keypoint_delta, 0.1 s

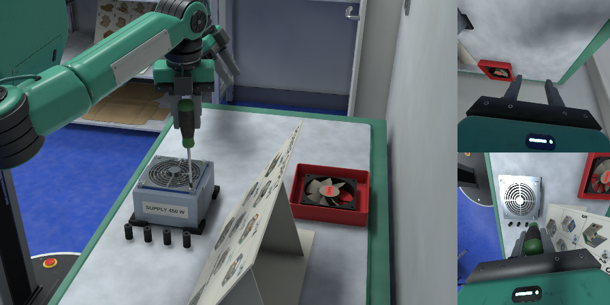R -83 533 1004, 1 100 1, 100 -1 0, 29. L 5 593 1362, 55 82 -17, 30 0 95, 50. Base. Camera 795, 0 52 86, 100 0 0

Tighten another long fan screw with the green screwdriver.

R500502501532500507470500489 L500500500 B500500500
